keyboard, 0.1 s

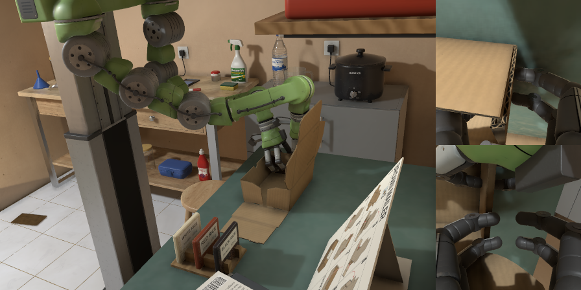R 232 586 1206, 13 94 31, 31 -34 89, 18, tips 18 -17 131, 18 17 131, -18 17 131, -18 -17 131. L 166 655 1211, 27 92 -29, 50 13 86, 9, tips 18 13 130, 18 -12 130, -18 -12 128, -18 11 129. Base. Camera 672, -4 41 91, 100 9 0

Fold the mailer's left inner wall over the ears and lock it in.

R> d1 r1 w1 z12 L> x2
